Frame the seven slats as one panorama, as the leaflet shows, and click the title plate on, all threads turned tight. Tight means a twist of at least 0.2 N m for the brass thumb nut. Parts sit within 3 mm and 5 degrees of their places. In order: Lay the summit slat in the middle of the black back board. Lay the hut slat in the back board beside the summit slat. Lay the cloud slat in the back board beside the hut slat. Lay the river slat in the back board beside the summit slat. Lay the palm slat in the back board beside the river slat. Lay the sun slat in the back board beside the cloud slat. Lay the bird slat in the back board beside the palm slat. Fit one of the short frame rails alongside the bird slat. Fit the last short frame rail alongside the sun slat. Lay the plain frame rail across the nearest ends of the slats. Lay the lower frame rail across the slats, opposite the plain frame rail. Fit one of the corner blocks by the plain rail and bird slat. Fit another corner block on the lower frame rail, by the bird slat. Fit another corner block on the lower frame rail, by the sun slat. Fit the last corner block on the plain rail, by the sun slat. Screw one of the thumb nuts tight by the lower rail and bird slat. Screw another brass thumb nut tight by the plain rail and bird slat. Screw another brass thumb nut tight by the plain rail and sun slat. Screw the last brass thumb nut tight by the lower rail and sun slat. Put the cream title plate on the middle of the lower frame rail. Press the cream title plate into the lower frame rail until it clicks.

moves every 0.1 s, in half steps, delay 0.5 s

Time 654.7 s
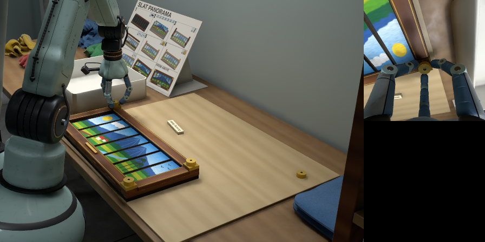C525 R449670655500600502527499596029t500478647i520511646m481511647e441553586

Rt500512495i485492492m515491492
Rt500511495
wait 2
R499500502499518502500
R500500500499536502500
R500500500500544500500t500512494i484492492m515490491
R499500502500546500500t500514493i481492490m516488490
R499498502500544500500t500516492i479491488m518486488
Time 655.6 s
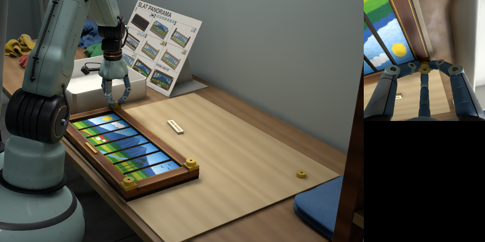C525 R449670655500600501527499596021t500482646i517509646m485509646e441553586

R500498500500544500500i478490488m519486488
R500500500500544500500i478491488
R499500502500540500500m518485488
R499498502500526500500
hold
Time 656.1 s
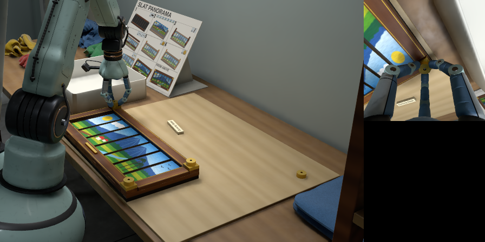C525 R449670655499600501557500582021t500482646i517509646m485510646e441553586

hold
R500500500500518500500
R499500502500536500500i477492488m517485488
R499498502500544500500
R499498502500544500500
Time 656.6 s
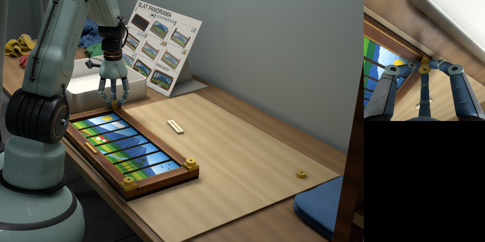C525 R449670655499600501580500560020t500482646i518508646m486510646e441553586

R499500502500544500500i475495487m516483488
R500500500500540500500
R500498500500526500500i476497488m517482488
hold
hold
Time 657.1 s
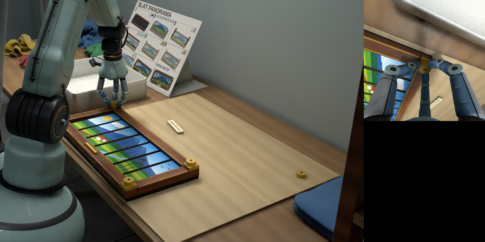C525 R449670655499600501592500538021t500482646i519506646m486511646e441553586

R500500500500518500500
R501500498500536500500m517482487
R500500500500544500500
R500500500499546502500
R500500500499544502500i476497488m515480487
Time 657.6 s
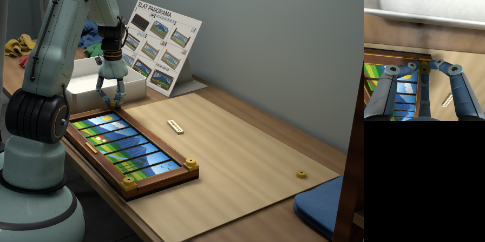C525 R449670655499600501599500516020t500482646i517508646m485510646e440553586

R500500500498540499500
R499500497498526499500t501517491i476501489m514476487
hold
hold
R500500500t501516492i476502489m513474487
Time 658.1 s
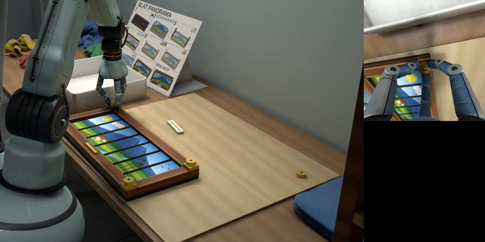C525 R449670655499600501598501482020t500482646i517506645m487513646e441553586

hold
hold
R499500497
R500500500t501517492i477502490m514474486
hold
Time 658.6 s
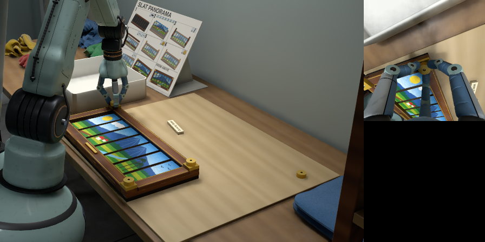C525 R449670655499600501595501468020t500482646i517506645m486513646e441553587

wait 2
Rt501517491i485494492
Ri495488496
Ri501487499
Rt500512494i499495499m512485491
Rt500504499i499499500m502497499
Rt500499500i500502499m498501500
